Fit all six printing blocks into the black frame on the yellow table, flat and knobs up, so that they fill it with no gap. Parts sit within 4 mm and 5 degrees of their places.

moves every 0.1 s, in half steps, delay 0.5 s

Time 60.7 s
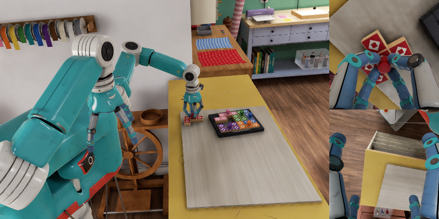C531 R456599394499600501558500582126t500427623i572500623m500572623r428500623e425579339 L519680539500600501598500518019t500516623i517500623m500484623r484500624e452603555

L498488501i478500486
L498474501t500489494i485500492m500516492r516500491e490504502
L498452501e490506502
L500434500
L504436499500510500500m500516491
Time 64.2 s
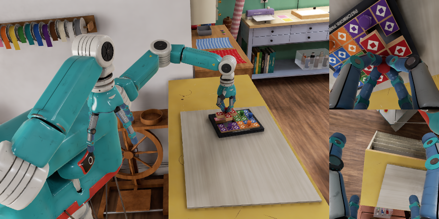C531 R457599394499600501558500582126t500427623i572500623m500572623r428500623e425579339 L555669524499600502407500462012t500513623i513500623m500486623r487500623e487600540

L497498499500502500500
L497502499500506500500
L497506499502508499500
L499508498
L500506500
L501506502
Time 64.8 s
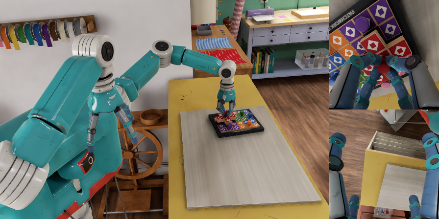C531 R457599394499600501558500582126t500427623i572500623m500572623r428500623e425579339 L555673524499600502407500462012t500513623i513500623m500486623r487500623e488601540

L501506502
L500506500
L500508500
L498508501
L498508501
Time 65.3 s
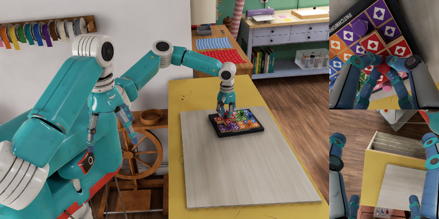C531 R457599394499600501558500582126t500427623i572500623m500572623r428500623e425579339 L555675524499600502406500466012t500513623i513500623m500486623r487500623e488601539

L498508501
L498506501
L498504501
hold
hold
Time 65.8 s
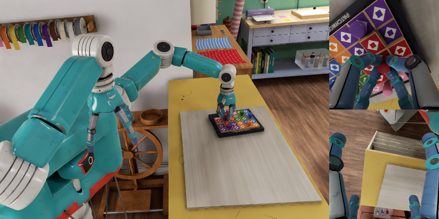C531 R457599394499600501558500582126t500427623i572500623m500572623r428500623e425579339 L555677524499600502406500466012t500513623i513500623m500487623r487500623e489601539

hold
Lt500491495i487500493m500514493r514500492
Lt500498499i498500499m500503499r503500499
Lt500501500i501500500m500499500r499500500
Lt500502500i502500500m500498500r498500500
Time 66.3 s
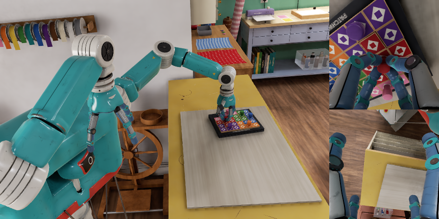C531 R456599394499600501558500582126t500427623i572500623m500572623r428500623e425579339 L555679524499600502406500466015t500514623i515500623m500485623r486500624e489601539

Lt500503500i503500500m500497500r497500500
Lt500504500i504500500m500497500r497500500
Lr497500500
Li501500500r497500500
Lt500501500i501500500
hold
L498490501
L498472501
L497450499t500503500i503500500m500497500r498500500
L493426488
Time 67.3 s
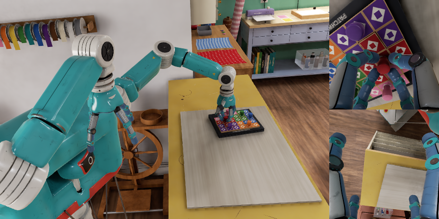C531 R457599394499600501558500582126t500427623i572500623m500572623r428500623e425579339 L555679524499600502406500466023t500518623i519500623m500482623r481500624e489601539

L487408473
L479398450
L471402436
L470418432
L477442445
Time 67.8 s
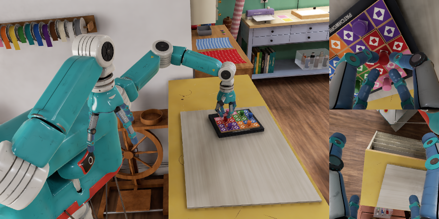C531 R457599394499600501558500582126t500427623i572500623m500572623r428500623e425579339 L555672523499600502406500466026t500520623i520500623m500480623r480500624e488601540

L487472473
L495492493
L498498501
hold
hold
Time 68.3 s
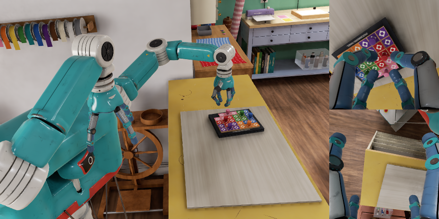C531 R456599394499600501558500582126t500427623i572500623m500572623r428500623e425579339 L549649509500600502406501466030t500522623i522500623m500479624r479500624e485599541

hold
hold
hold
hold
hold
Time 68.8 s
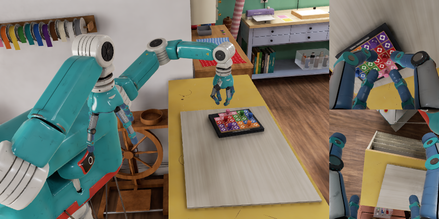C531 R457599394499600501558500582126t500427623i572500623m500572623r428500623e425579339 L548647507499600502406500466030t500522623i522500623m500479624r479500624e486598540

hold
hold
hold
hold
hold
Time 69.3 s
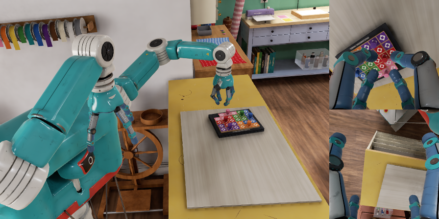C531 R457599394499600501558500582126t500427623i572500623m500572623r428500623e425579339 L548647507499600502406500466030t500522623i522500623m500479624r479500624e486598540

done
